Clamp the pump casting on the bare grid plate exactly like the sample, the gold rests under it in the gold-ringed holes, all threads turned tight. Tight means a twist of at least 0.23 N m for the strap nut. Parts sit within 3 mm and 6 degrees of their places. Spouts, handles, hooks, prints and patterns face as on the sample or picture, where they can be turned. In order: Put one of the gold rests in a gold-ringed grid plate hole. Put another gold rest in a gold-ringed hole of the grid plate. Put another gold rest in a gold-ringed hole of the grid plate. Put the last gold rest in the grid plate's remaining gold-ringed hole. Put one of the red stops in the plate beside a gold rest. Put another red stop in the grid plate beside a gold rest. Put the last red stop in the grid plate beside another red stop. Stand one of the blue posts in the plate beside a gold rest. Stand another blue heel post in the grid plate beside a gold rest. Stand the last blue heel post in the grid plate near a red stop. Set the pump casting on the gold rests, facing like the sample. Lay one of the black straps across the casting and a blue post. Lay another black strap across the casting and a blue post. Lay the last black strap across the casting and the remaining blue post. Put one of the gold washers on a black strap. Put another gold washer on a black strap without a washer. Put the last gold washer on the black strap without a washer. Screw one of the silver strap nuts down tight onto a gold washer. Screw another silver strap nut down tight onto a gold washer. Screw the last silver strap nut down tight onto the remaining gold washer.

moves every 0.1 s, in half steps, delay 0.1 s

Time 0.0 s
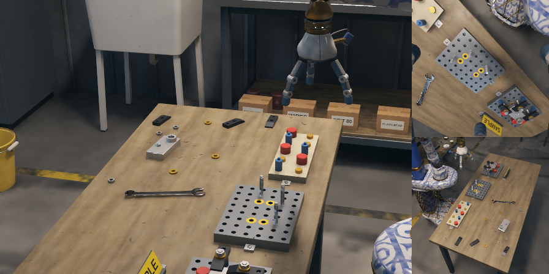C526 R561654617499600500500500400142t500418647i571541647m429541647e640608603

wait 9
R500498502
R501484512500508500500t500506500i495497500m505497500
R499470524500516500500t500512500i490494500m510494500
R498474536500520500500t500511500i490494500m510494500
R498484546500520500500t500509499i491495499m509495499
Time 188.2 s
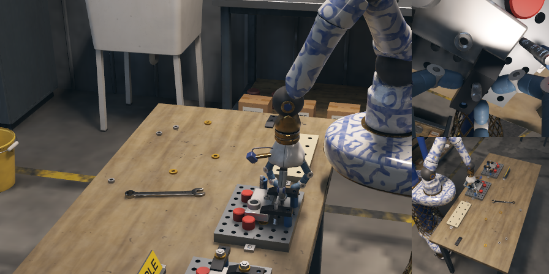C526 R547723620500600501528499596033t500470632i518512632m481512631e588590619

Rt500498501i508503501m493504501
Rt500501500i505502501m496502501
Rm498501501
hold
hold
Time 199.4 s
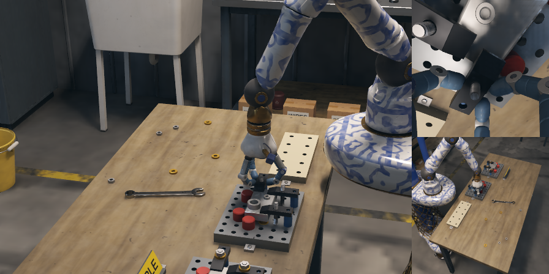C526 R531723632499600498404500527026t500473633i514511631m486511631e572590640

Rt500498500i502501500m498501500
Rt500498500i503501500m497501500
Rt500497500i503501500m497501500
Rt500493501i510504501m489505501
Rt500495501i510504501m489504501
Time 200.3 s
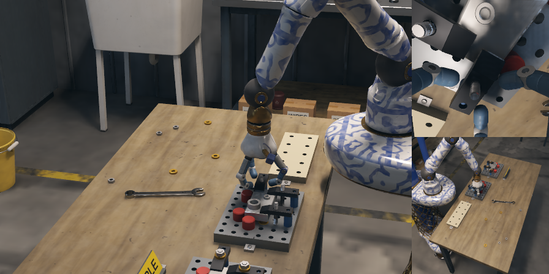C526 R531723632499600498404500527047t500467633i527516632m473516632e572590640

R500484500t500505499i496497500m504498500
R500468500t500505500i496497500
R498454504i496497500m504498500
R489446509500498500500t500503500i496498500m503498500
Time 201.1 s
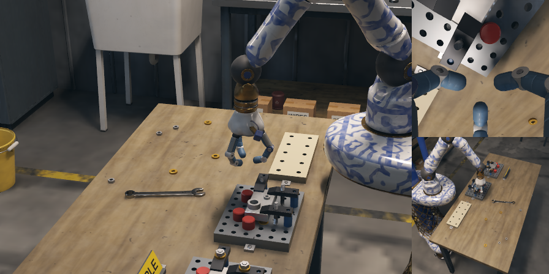C526 R521710640500600499403500524033t500475632i521512632m479512631e576586644

R404500573502492500500t500500501i501501501m500500501e445538523
R404500573502492500500t500501500i498499500m502499500e445542523
R407502571500490502500t500500501i502501502m499501502e444548531
R406508573500490502500i501501501
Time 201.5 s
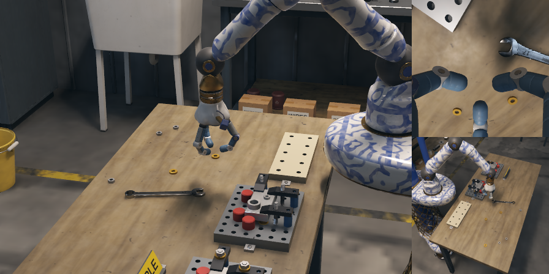C526 R499710655501600499402501517031t500475632i520511632m480511632e564594650

R409520571502492502500
R411534566502492502500
R424558557502492502500
R442576543502494502500
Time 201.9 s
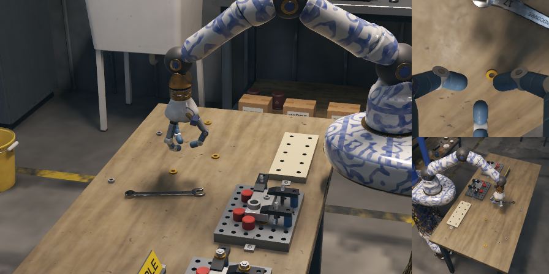C526 R480715671501600499401501511033t500475633i521512633m479512633e550609659

R465574524502494502500
R485560510
R496534501
hold
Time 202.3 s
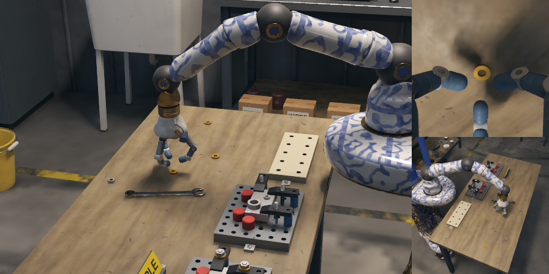C526 R473730676501600500400501507033t500475633i521512633m479512633e542625664

hold
hold
hold
hold
R500508498
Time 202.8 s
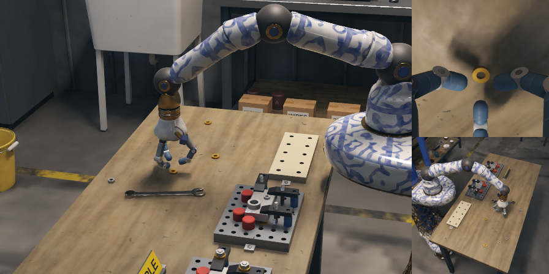C526 R473730675500600500400500507033t500475633i521512633m479512633e542626663

R501516494
R501524494
R500526498
R500522500
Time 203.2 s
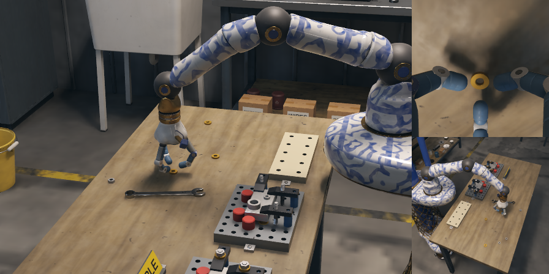C526 R473734674500600500400500507033t500475633i521512633m479512633e541628663

R500516500
R500508500
hold
Rt500503500i498498500m503498500
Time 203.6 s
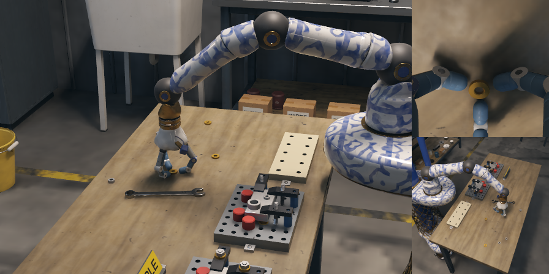C526 R473737674500600500400500508033t500475633i521512633m479512633e541630663

Rt500505500i496497500m504497500
Rt500505500m504497500
Rt500504500i496498500m504497500
Rt500503500i496498500m504497500
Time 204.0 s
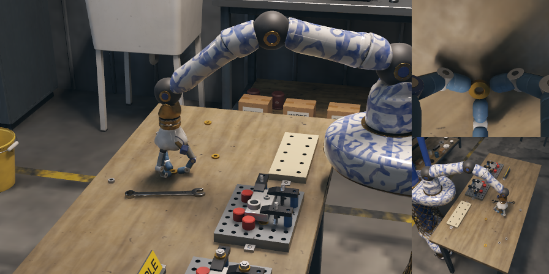C526 R473737674500600500400500508024t500480633i518510632m483510633e541630663

Rt500503500i496498500m504498500
Rt500499500i496498500m500501500
Rt500501499i498499499m502499499
Rt500503498i496498497m505497497
Rt500504498m506496496
Rt500503498m505497497
hold
Rm504498498
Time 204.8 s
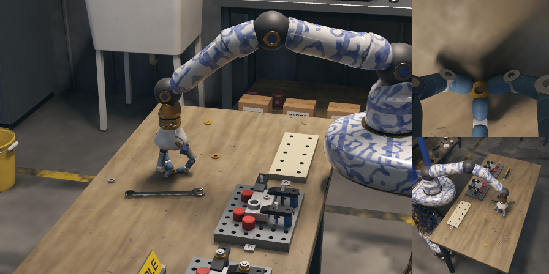C526 R473737674500600500400500508018t500482632i514508632m486508632e541630663

Rt500502499i497498498
hold
hold
R500496500
R500492500
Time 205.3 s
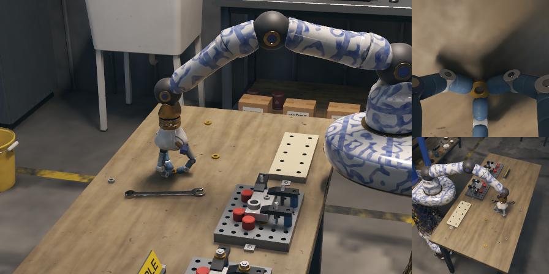C526 R473737674500600500400500508018t500482632i515508632m486508632e541630663

R500482500500498500500
R502468500
R506442497500494500500
R513420490500490500500
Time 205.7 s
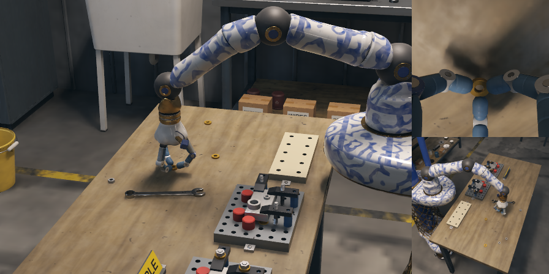C526 R474732674500600500400500506018t500482632i515508632m486508632e542627663

R531410474500486500500
R551410460500484498500
R569422446498482498500
R580440437498480498500i496498498m503497498
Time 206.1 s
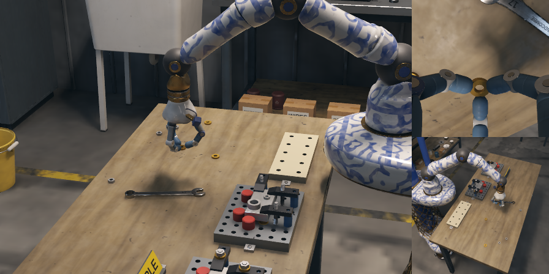C526 R482713668499600500400499495018t500482632i515508632m486508632e550610660

R587458430500478498500
R592474427500478498500
R596486425500478498500
R596492425500478498500
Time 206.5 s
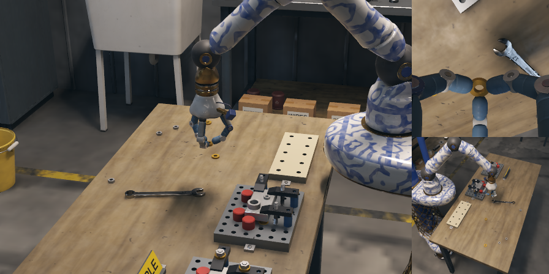C526 R501704652499600500402499479018t500482632i514508632m486507632e564593654

R594498425500478498500
R594500425498480498500
R594500425498480498500
R594500425500480498500
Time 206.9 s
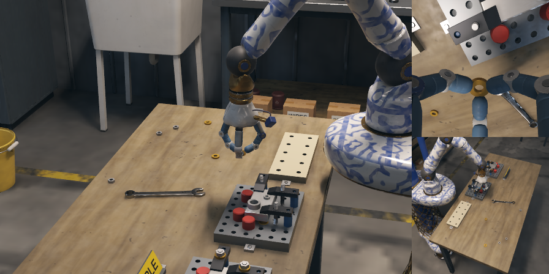C526 R522704636499600500407499463018t500482632i514508632m486507632e577584649

R592504427500482498500
R585510432500484498500
R562522453500488498500e515498474
R536530472498492498500e497508475
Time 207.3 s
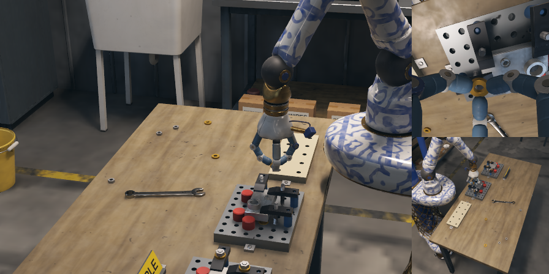C526 R541706621499600500413499451018t500482632i514508632m486507632e587580644

R514522488
hold
hold
R500500500
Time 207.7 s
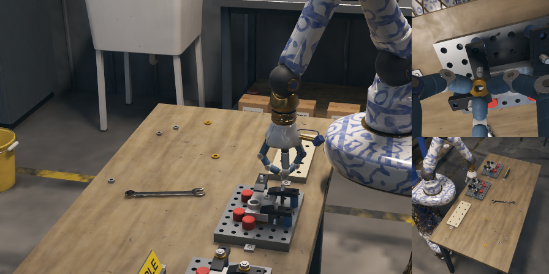C526 R545709618500600500414500449018t500482632i514508632m486507632e587581641

R500502500
R500510500502500500500
R500520500504500499500
R500524498
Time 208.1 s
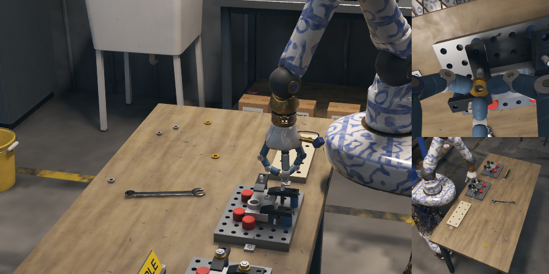C526 R545711618500600501414501449018t500482632i514508632m486507632e586581640

R500522500
R500516500
R500512500
R500512500t500503498i497497498m503497498
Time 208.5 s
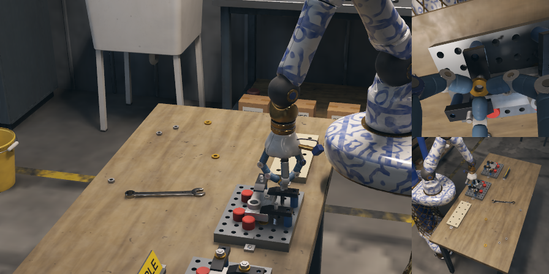C526 R545716618501600502414502449018t500482632i514508632m486507632e582584638

R500514500
R500516500
R500514500i498498498m502498498
Rt500502499i499499499m502499499
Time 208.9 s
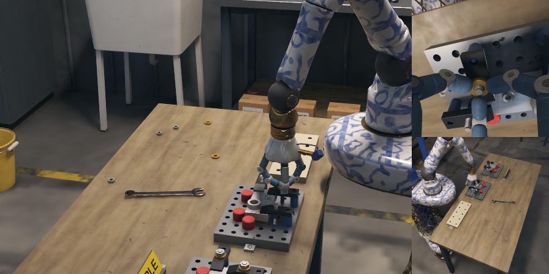C526 R545719618501600502414502449018t500482632i515507632m486507632e580585637

hold
Ri498499499
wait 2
Rt500501500i499500500m501500500
Rt500499500i501500500m499500500
Rt500498500i501501500m499501500
Rt500497500i502501500m498501500
Rt500495500i505503500m494504500
R500500500
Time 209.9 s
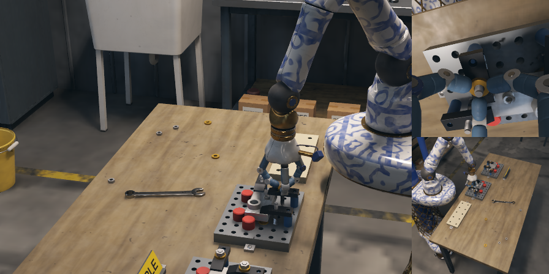C526 R545719618501600502414501449020t500480632i516508632m485507632e580586636

Rt500498500i503503500
Ri502502501m498502501
hold
hold
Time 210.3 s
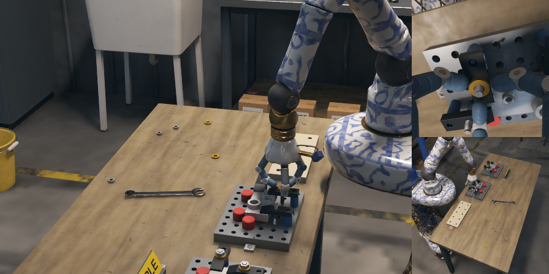C526 R545719618501600502414501449031t500477632i520511632m479511633e580586636

hold
R500486500
R498472502t500499500i501501500m499501500
R494460515
R484458532500502500500
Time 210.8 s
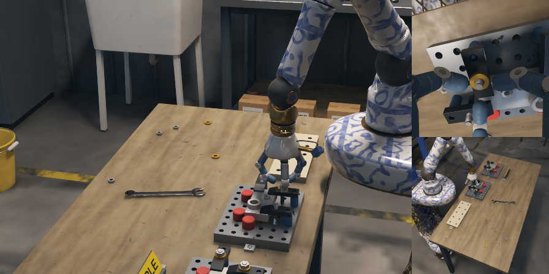C526 R544715619501600502414501449032t500476632i521512633m479512633e582584637

R468470561500504500500
R455486585500504500500
R449494601500506500500
R447498604500506500500
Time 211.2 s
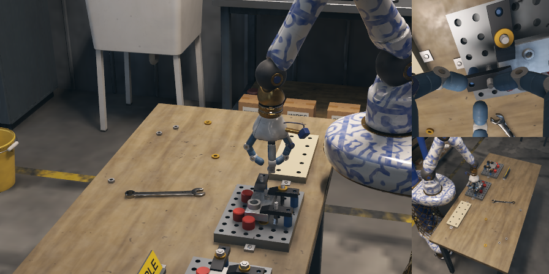C526 R536710633500600501413501451033t500476632i521512633m479512633e583581646

R447500604500506500500
R447500602500506500500
R447498602500508502500
R447500604502508502500
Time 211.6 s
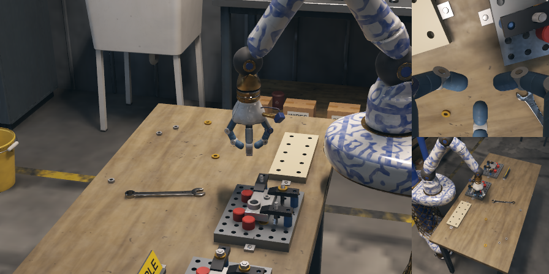C526 R524710656501600500410501456033t500476632i521512633m479512633e576583656

R447502604502506500500
R447508602500506500500
R449520601500506502500
R452534595502506502500
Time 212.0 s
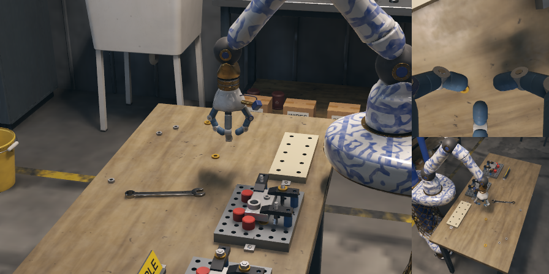C526 R512711680501600500408501460033t500476632i521512633m478512633e569589667

R458558579502506502500
R468576561500506502500
R481572536
R492556513502502502500
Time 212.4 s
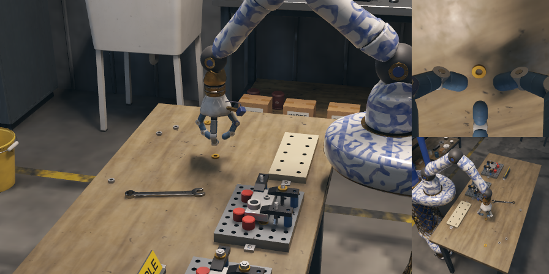C526 R504724696501600500407501464033t500476632i521512633m478512633e558601677

R498532500
hold
hold
hold
